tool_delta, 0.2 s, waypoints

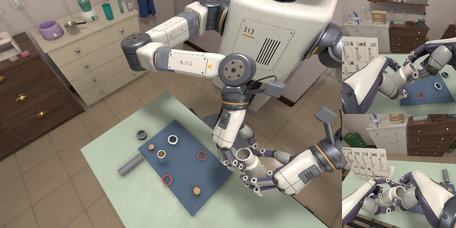R 175 421 145, 57 73 -38, -76 29 -58, 32, tips 15 22 124, 24 68 126, 6 71 125, -10 43 55, -22 42 51. L 201 454 130, -48 78 40, 58 -6 82, 64, tips 15 -7 124, 24 -87 125, 6 -87 125, -10 -40 66, -21 -39 60. Base. Camera 1529, -3 83 56, 100 4 0

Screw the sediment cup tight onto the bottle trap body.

R500500500500500500484t503528491i498485495m500484494r500500500l501499501 L500500499500500500468t500496500i500519500m500517500r500500500l500500500 B500500500
